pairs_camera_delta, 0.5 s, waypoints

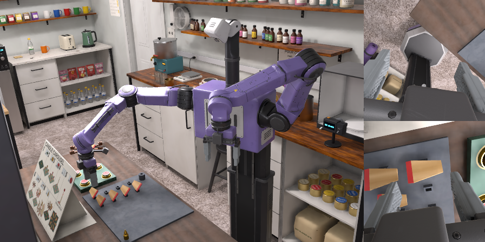R -420 275 1729, 7 92 39, -57 -28 77, 72. L 141 134 1313, 7 92 38, -91 -10 40, 94. Base. Camera 987, -7 -92 -38

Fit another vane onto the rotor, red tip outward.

R: position x=+4 y=+53 z=+23 rotation rx=-0.6 ry=-0.4 rz=-0.1 | L: position x=+0 y=+0 z=+0 | base forward=+0 left=+0 turn_left=+0.0
